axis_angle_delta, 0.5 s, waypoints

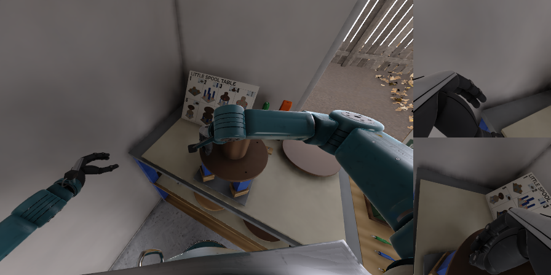R 423 -39 222, -8 2 -100, 98 19 -7, 2, tips 15 38 125, 24 55 125, 6 55 125. L 457 344 156, 58 -58 -57, -71 -71 0, 57, tips 15 -11 124, 21 -83 125, 4 -83 125. Base. Head -6 48. Camera 126 -8 625, 66 -7 -74, -10 -99 0

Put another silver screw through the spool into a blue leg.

right position: 0.2 -0.1 -0.8; rotation: 0.45 0.89 0.06 0.3; gripper: 0.1; thumb: 0.0 0.0 0.0; index: 0.0 0.0 -0.1; middle: 0.0 0.0 0.0
left position: 0.0 -0.1 0.0; rotation: 0.08 0.00 -1.00 1.0; thumb: 0.0 0.0 0.0; index: 0.0 0.1 0.0; middle: 0.0 0.0 0.0
base: 0.0 0.0 0.0
head: 0.1 0.0
